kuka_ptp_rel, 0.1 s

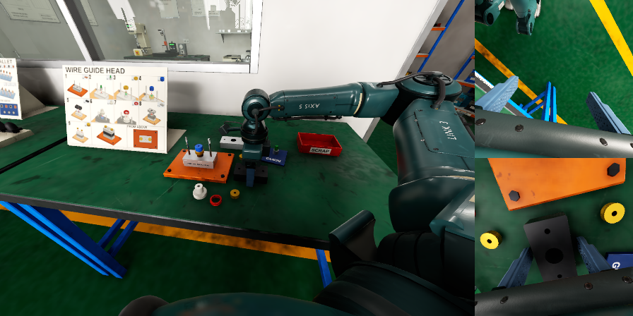R joints 115 58 -112 116 -78 84 2, 404 -247 15, 0 0 -100, 80 -60 -1, 72. L joints 25 133 1 111 138 -100 16, 264 388 240, 0 0 -100, 0 100 0, 110. Torso joints 243. Base. Head -28 37. Camera 106 -41 345, 71 -37 -60, -47 -88 0

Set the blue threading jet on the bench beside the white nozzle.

R: PTP_REL {A1 0.65, A2 -0.25, A3 0.56, A4 -0.40, A5 0.85, A6 0.86, A7 -0.11}
L: PTP_REL {A1 0.06, A2 -0.03, A3 -0.05, A4 0.03, A5 -0.02, A6 0.00, A7 -0.01}
